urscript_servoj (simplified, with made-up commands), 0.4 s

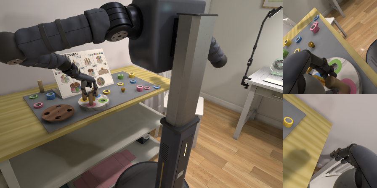R joints -22 44 50 126 62 -90 -3, 354 -480 261, 0 0 -100, 100 0 0, 96, tips 15 -12 123, 21 106 124, 4 106 125, -13 107 122, -28 104 102. L joints 50 72 -84 116 102 -44 -65, 342 224 101, -2 -3 -100, 2 100 -3, 16, tips 15 -31 124, 24 -62 125, 7 -61 125, -10 -42 57, -21 -42 52. Torso joints 815. Base. Camera -491 569 550, 67 -59 -45, -64 -77 4
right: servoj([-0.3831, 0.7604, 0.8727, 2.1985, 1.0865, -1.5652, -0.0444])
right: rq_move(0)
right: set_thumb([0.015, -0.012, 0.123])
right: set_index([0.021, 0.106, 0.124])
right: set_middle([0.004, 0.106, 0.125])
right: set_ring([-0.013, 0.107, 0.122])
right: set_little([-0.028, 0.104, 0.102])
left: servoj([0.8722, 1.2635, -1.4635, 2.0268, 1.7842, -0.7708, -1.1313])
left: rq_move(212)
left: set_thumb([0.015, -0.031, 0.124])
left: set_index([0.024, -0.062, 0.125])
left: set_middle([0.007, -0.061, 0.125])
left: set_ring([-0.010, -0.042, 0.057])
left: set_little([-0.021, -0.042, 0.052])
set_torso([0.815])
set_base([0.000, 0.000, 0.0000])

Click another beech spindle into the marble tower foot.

right: servoj([-0.3783, 0.7668, 0.8634, 2.1964, 1.0835, -1.5646, -0.0376])
left: servoj([0.8502, 1.2414, -1.4709, 1.9918, 1.7839, -0.7557, -1.1566])
left: rq_move(253)
left: set_thumb([0.019, -0.063, 0.110])
left: set_index([0.021, -0.045, 0.119])
left: set_middle([0.005, -0.045, 0.118])
left: set_ring([-0.010, -0.043, 0.056])
left: set_little([-0.022, -0.041, 0.052])
